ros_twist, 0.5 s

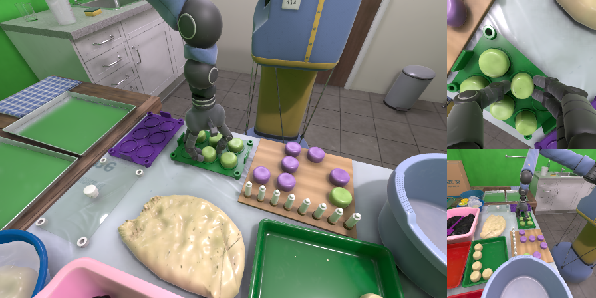R 698 -221 40, 0 0 -100, 53 -85 0, 41, tips 0 -32 176, 15 31 178, -15 32 178. Camera 1119 -44 520, -66 -20 -72, -27 96 -2

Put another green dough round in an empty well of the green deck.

twist: {linear: {x: 0.000, y: 0.000, z: 0.002}, angular: {x: 0.00, y: 0.00, z: 0.00}}
gripper: {position: 0.048}
thumb: {thumb_x: 0.000, thumb_y: -0.015, thumb_z: 0.002}
index: {index_x: 0.000, index_y: 0.010, index_z: 0.001}
middle: {middle_x: 0.000, middle_y: 0.015, middle_z: 0.002}
